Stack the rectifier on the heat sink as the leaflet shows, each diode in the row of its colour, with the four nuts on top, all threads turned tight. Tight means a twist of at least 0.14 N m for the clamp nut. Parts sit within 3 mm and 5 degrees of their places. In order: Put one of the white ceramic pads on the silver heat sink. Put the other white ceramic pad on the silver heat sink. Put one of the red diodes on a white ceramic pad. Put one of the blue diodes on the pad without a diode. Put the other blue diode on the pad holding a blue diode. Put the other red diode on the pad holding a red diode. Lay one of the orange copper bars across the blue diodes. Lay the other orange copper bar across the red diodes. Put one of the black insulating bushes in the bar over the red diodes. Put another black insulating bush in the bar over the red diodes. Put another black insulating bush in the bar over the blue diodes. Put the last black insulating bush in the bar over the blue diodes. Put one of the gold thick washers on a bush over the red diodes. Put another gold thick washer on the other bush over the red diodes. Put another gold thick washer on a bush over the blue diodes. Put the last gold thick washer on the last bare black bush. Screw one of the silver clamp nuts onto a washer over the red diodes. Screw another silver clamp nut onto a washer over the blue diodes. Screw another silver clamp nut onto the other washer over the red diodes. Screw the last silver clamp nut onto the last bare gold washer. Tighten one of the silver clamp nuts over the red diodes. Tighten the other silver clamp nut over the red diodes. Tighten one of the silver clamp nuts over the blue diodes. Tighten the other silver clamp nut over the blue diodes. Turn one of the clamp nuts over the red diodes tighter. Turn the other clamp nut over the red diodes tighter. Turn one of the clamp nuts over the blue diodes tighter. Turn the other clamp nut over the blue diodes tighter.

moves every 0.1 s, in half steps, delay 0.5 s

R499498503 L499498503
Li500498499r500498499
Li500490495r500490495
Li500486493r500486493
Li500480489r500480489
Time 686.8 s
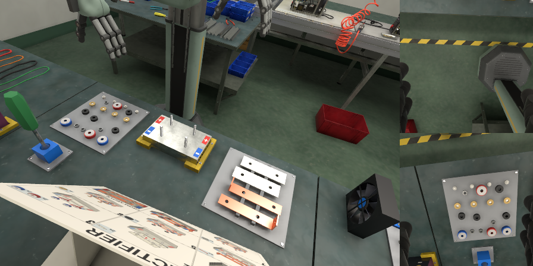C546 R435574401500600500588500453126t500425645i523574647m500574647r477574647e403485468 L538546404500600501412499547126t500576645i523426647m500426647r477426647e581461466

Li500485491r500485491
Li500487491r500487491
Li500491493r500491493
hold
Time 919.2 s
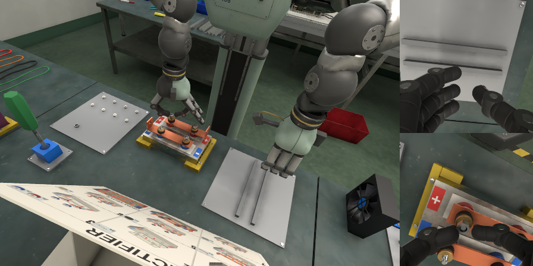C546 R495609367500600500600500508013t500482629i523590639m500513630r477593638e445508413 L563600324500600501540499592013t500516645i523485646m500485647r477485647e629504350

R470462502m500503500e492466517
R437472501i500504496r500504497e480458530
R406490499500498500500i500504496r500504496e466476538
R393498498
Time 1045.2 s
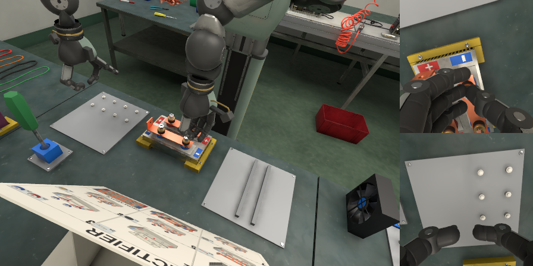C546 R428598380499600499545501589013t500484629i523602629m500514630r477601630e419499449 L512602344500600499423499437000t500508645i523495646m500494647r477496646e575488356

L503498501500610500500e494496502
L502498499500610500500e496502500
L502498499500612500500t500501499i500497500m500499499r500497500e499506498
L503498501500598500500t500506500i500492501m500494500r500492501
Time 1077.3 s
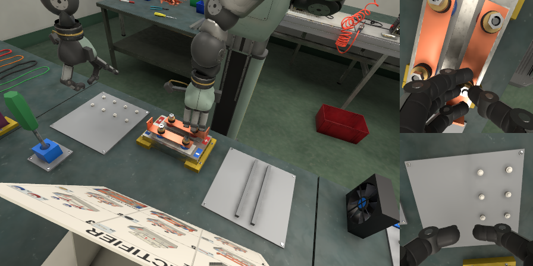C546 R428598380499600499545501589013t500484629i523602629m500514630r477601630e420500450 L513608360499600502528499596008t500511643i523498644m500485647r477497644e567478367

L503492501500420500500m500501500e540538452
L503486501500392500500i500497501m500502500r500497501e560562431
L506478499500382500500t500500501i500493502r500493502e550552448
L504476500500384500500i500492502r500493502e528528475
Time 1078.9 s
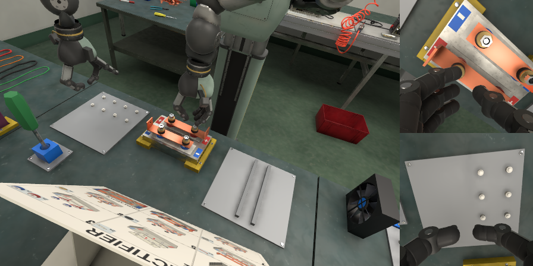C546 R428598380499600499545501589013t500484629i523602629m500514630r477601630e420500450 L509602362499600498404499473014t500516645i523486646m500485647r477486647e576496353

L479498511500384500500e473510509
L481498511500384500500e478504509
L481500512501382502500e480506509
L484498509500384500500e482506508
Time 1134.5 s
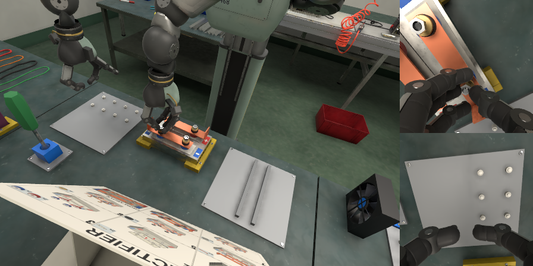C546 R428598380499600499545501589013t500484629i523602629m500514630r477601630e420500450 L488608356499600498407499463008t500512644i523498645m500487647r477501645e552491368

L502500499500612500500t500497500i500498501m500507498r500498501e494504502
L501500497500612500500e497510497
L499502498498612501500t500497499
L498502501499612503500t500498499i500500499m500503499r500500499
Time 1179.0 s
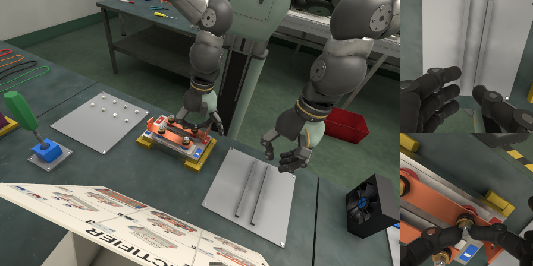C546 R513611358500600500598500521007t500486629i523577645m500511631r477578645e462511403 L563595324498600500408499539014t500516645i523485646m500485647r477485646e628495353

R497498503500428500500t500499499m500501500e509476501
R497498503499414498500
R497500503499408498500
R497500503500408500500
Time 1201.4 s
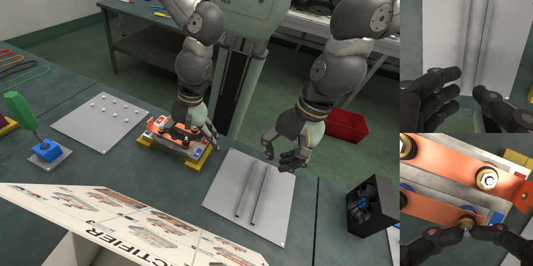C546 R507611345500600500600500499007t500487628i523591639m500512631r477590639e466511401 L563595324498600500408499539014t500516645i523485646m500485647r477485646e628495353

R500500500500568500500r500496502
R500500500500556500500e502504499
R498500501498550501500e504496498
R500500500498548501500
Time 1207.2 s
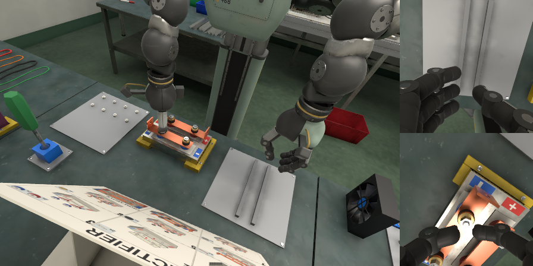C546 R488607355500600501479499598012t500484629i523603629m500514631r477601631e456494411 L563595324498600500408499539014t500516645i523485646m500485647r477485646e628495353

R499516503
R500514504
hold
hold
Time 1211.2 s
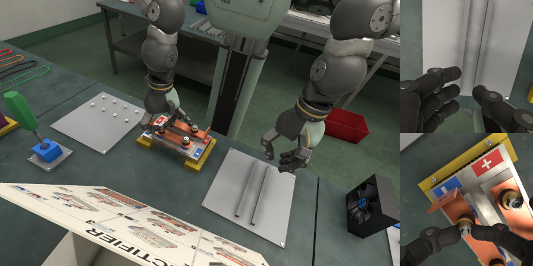C546 R488611354501600501580499560010t500485629i523579645m500513631r477587641e450507410 L563595324498600500408499539014t500516645i523485646m500485647r477485646e628495353

R497500503500406500500
R497500503499414498500t500502500i500524484r500515488e518478497
R499500503499446498500t500505500m500500501
hold
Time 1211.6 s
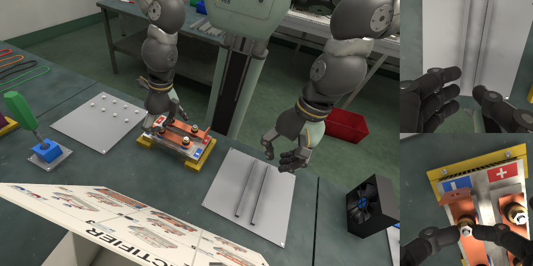C546 R488611354500600500553500585012t500484629i523579645m500514631r477587641e451504410 L563595324498600500408499539014t500516645i523485646m500485647r477485646e628495353

Rt500502500
Rt500504497i500501500m500491495r500500501
Rt500509493i500495504m500482489r500495504
Rt500514490i500494505m500477483r500494505
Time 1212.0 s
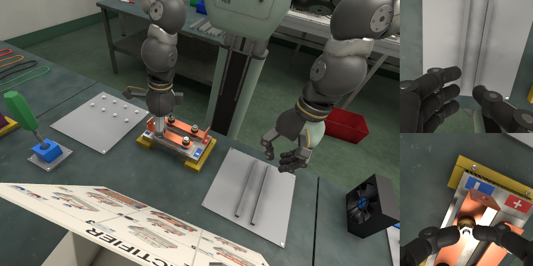C546 R488611354500600500490500600012t500485629i523590639m500514630r477594636e455499410 L563595324498600500408499539014t500516645i523485646m500485647r477485646e628495353

Ri500494505m500478485r500494505
Rt500515491i500494505m500477485r500494505
Ri500493505r500493505
Ri500493505r500493504
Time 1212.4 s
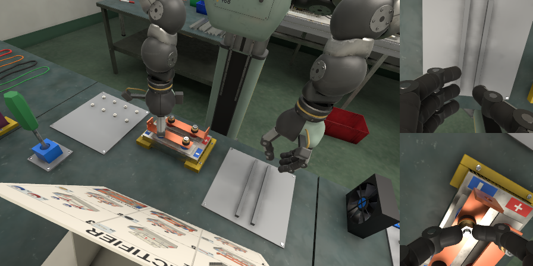C546 R488611354500600500487500599008t500487628i523602630m500513630r477601630e455498410 L563595324498600500408499539014t500516645i523485646m500485647r477485646e628495352

R499500503500502500500t500515490i500493504m500477484r500493504
R499500503500516500500i500493504r500493504
R499500503500532500500i500494503r500493504
R499500503500540500500i500494503r500493504
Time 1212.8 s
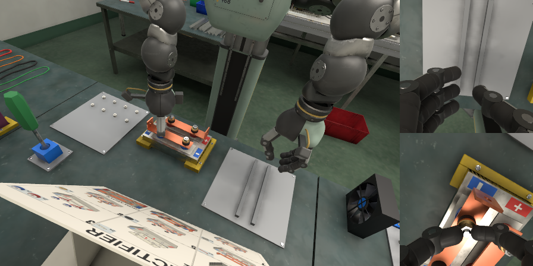C546 R488611354500600500487500599007t500487628i523594636m500512630r477594636e455498410 L563595324498600500408499539014t500516645i523485646m500485647r477485646e628495353

R499500503500540500500
R500500504500538500500i500495502r500496502
R500500504500540500500
R500500504500540500500
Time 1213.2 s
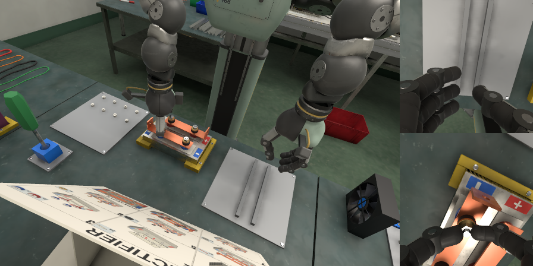C546 R488611354500600500496500600007t500488629i523586641m500512630r477585641e455499410 L563595324498600500408499539014t500516645i523485646m500485647r477485646e628495353

R500500504500540500500
R499500503500540500500
R499500503500538500500
R502500504500528500500
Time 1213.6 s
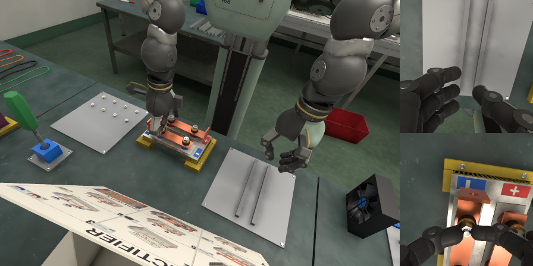C546 R488611354500600500525500597007t500487629i523580644m500512630r477579645e453501410 L563595324498600500408499539014t500516645i523485646m500485647r477485646e628495353

R502500504500518500500
R499498503500498500500
hold
hold
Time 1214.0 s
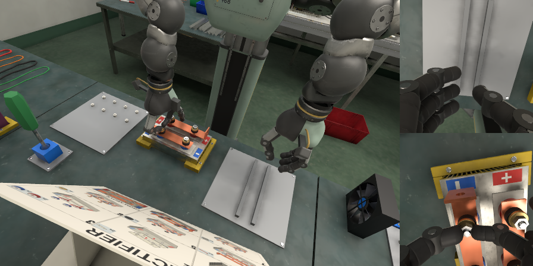C546 R488611354500600500550499587007t500488629i523578645m500512630r477579645e451504410 L563595324498600500408499539014t500516645i523485646m500485647r477485646e628495353

hold
hold
Rt500512492m500481488
Rt500505497m500492496
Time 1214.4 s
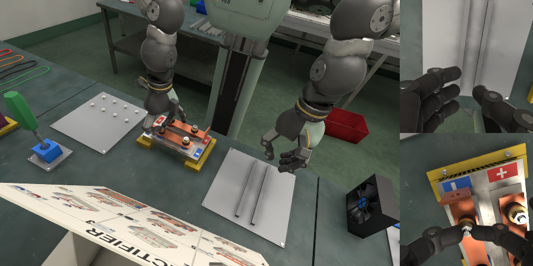C546 R488611354501600501559499581007t500488629i523578645m500512630r477579645e451505410 L563595324498600500408499539014t500516645i523485646m500485647r477485646e628495353

Rt500499500m500499500
Rm500501500
R499498503t500499500
R499496503500498500500t500499500m500501500
R499490503t500498500m500501500
R499482503
R501466502i500507497r500507496
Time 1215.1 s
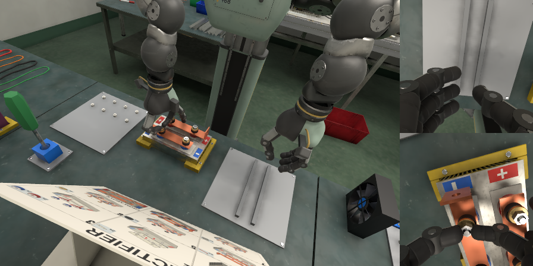C546 R488611354500600500559499581008t500487629i523578645m500513631r477579645e451505410 L563595324498600500408499539014t500516645i523485646m500485647r477485646e628495353

R495454504t500498500i500515492m500501500r500514492
R471448514t500498500i500516490r500516490
R448454527i500513491r500513491
R424470535t500496500i500511492m500503500r500511492
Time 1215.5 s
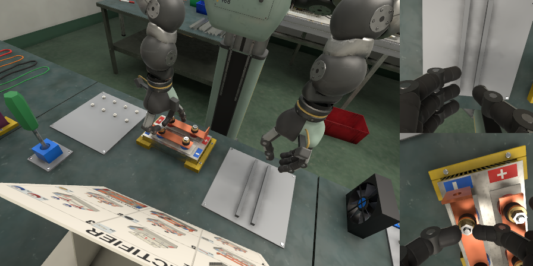C546 R488610354500600501558499581011t500486629i523578645m500514631r477579645e451504410 L563595324498600500408499539014t500516645i523485646m500485647r477485646e628495353

R407486542t500499500m500501499e445486554
R403494544t500496500i500505496m500504499r500505496e445490559
R402494544498502501500t500499500m500501500e447494560
R404494545t500496500m500504500r500502498e454496559
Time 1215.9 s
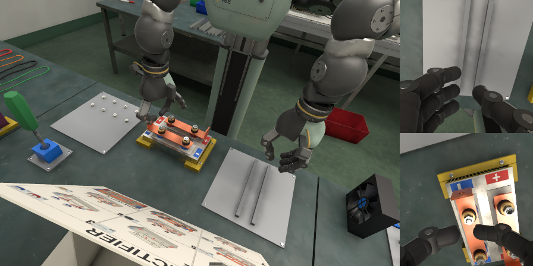C546 R484600356500600500558499582014t500484629i523592637m500515631r477592637e449499414 L563595324498600500408498539014t500516645i523485646m500485647r477485646e628495353

R403492544t500498500m500501500
R403492544t500495500m500504500
R405492543t500499500m500501500
R409494541t500496500m500504500
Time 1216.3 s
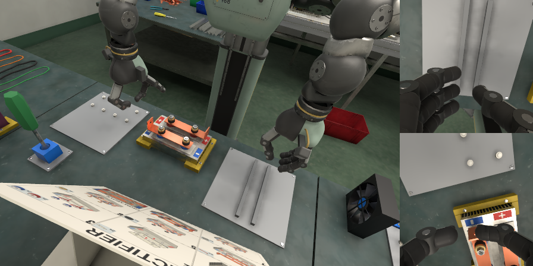C546 R464597365501600500558500581019t500481629i523602630m500518630r477601630e436495426 L563595324498600500408499539014t500516645i523485646m500485647r477485646e628495353

R422494536t500499500m500501500
R442496527t500496501m500504500
R466496517t500494501m500506500
R486498508
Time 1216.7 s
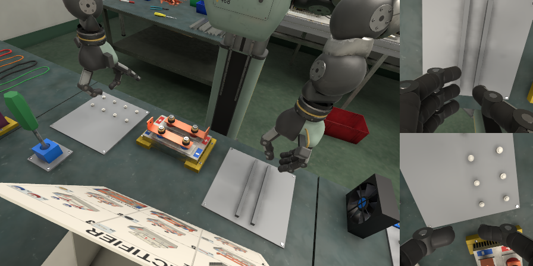C546 R445596373501600499559500581024t500479628i523602629m500520630r477603629e426495440 L563595324498600500408499539014t500516645i523485646m500485647r477485646e628495353

R497498503
hold
hold
hold
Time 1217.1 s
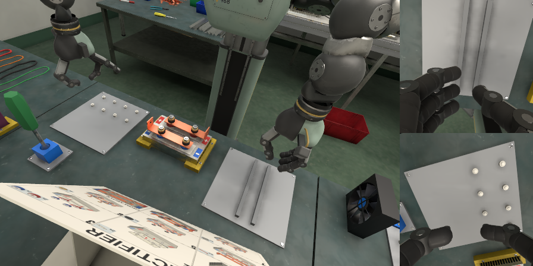C546 R427595381501600499559500581030t500475629i523602629m500523630r477603629e421496450 L563595324498600500408499539014t500516645i523485646m500485647r477485646e628495353

hold
R504498500
hold
hold
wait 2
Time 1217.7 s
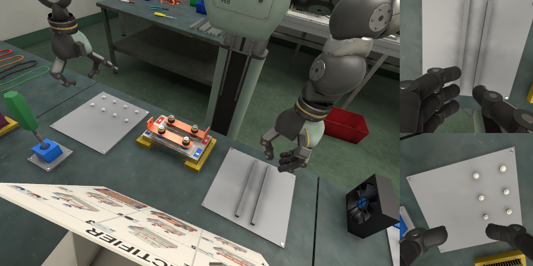C546 R426595381500600500559500581040t500471629i523602629m500528630r477603629e420496451 L563595324498600500408499539014t500516645i523485646m500485647r477485646e628495353

hold
hold
hold
hold
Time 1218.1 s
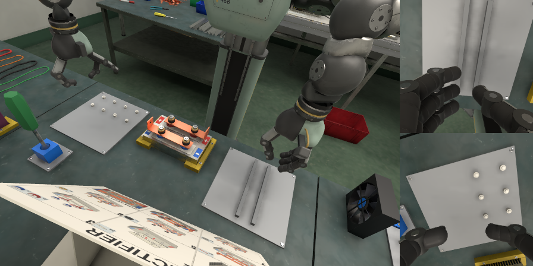C546 R426595381500600500559500581040t500471629i523602629m500528630r477603629e420496451 L563595324498600500408499539014t500516645i523485646m500485647r477485646e628495353

hold
hold
hold
hold
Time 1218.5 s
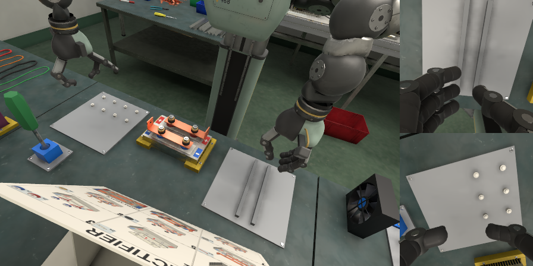C546 R426595381500600500559500581040t500471629i523602629m500528630r477603629e420496451 L563595324498600500408499539014t500516645i523485646m500485647r477485646e628495353

hold
hold
hold
hold
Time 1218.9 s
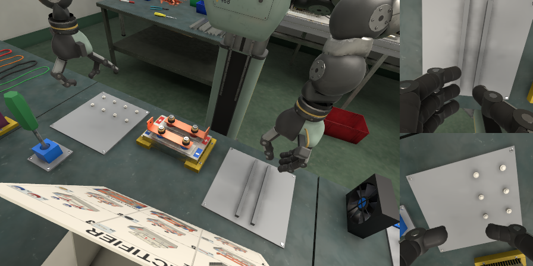C546 R426595381500600500559500581040t500471629i523602629m500528630r477603629e420496451 L563595324498600500408499539014t500516645i523485646m500485647r477485646e628495353

done
